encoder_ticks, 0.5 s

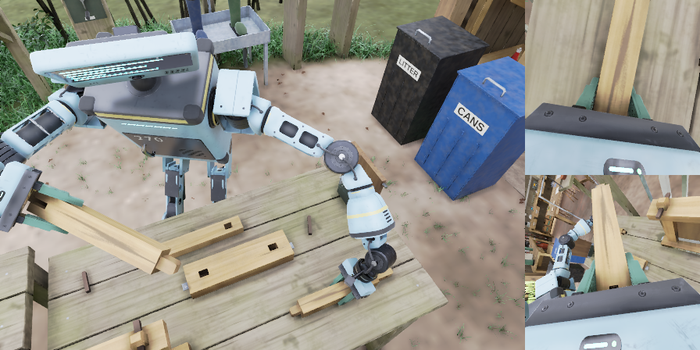R joints 121 11 -46 64 -72 91 6, 550 24 551, -7 79 -61, 81 -31 -50, 45. L joints 88 74 -102 53 -35 59 -107, 433 614 16, 25 -44 -87, -87 -49 0, 48. Torso joints 414. Base. Camera 824 435 1071, -62 -9 -78, -14 99 -1
3430,2175,1522,2778,1229,3079,2120,45,3046,2890,893,2649,1652,2718,828,48,414,0,0,2048

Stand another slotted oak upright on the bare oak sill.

3427,2179,1525,2784,1230,3075,2121,35,3072,2916,896,2685,1621,2724,858,35,414,0,0,2048
